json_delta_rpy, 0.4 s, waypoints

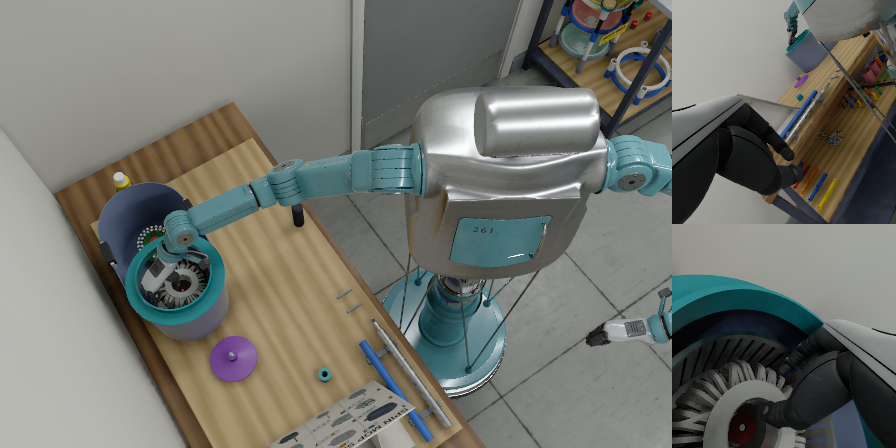R 132 -802 161, 3 -1 -100, 62 -78 3, 24, tips 16 19 125, 16 71 125, 7 45 62. L 300 241 208, 1 -34 -94, -7 94 -34, 2, tips 15 -34 124, 16 -59 125, 6 -44 74. Base. Camera 782 -355 1775, -46 -1 -89, 2 100 -2

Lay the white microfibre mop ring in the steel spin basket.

{"right": {"position": {"x": -0.1, "y": 0.1, "z": -21.0}, "rotation": {"roll": 0.0, "pitch": 0.1, "yaw": 0.0}, "grip": 0.09, "thumb": {"thumb_x": 1.8, "thumb_y": 20.1, "thumb_z": -4.1}, "index": {"index_x": 1.5, "index_y": -17.9, "index_z": -4.6}, "middle": {"middle_x": 0.0, "middle_y": 0.0, "middle_z": -0.1}}, "left": {"position": {"x": 0.1, "y": 0.0, "z": 0.0}, "thumb": {"thumb_x": 0.3, "thumb_y": -0.4, "thumb_z": -0.1}, "index": {"index_x": -0.2, "index_y": -0.4, "index_z": 0.0}, "middle": {"middle_x": 0.0, "middle_y": 0.1, "middle_z": -0.4}}}
